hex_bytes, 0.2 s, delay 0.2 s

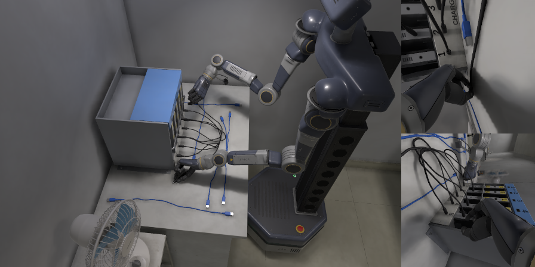R -73 1090 1127, -73 68 -2, -2 -6 -100, 9, tips 15 30 124, 15 64 125, 6 44 74, -10 41 66, -21 39 59. L -127 1222 746, -60 58 -54, 68 2 -73, 0, tips 15 -38 124, 16 -59 126, 7 -44 69, -10 -40 62, -21 -39 56. Base. Camera 1234, -1 77 64, 100 2 0

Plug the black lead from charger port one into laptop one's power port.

800800800800800800E758008008008008008008008008008008008008008008007887FA7AB800800800FFF8008008008008008008017FE7DD8027F57E87F87FF7ED800800800
